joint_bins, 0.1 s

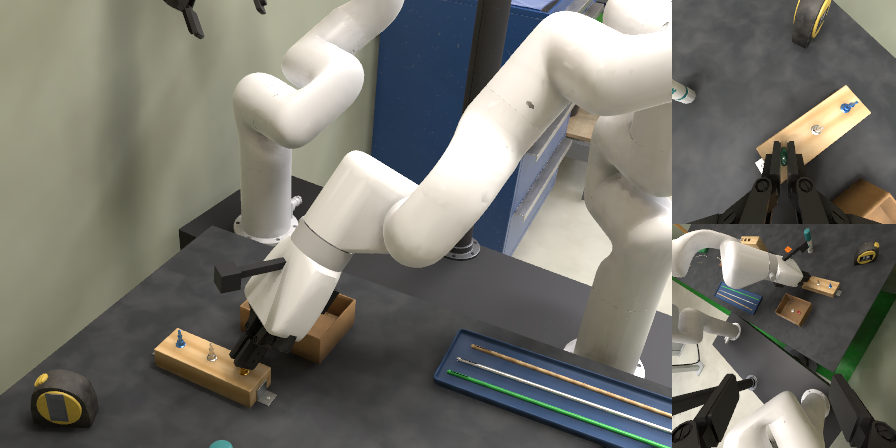R joints -19 -61 -8 128 35 109 -39, 226 -268 369, 25 59 -77, 54 -75 -39, 89. L joints 47 6 -10 134 -31 6 37, 491 -26 67, 50 -30 -81, -50 -86 0, 6. Camera 1057 433 740, -71 -43 -55, -54 84 4

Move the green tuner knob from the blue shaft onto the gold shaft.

128 128 128 128 128 128 128 255 128 128 128 128 129 128 127 67
